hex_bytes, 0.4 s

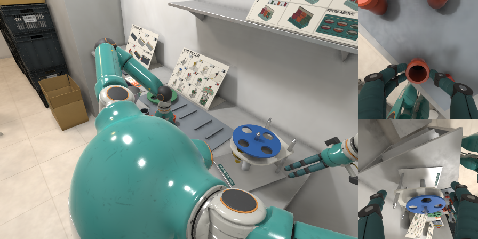R 438 497 414, -16 90 40, -93 -1 -37, 126, tips 0 -75 146, 12 74 147, -12 74 147. L -48 689 754, 0 100 0, 100 0 -2, 42, tips 0 30 145, 12 -30 146, -12 -30 146. Base. Camera 748, 3 62 79, 100 -4 0

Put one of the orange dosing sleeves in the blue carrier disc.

8008008008008008000008008008008008008008008008007FF8136FB80080081CC8480080080080081B7FA8008197FB800800800
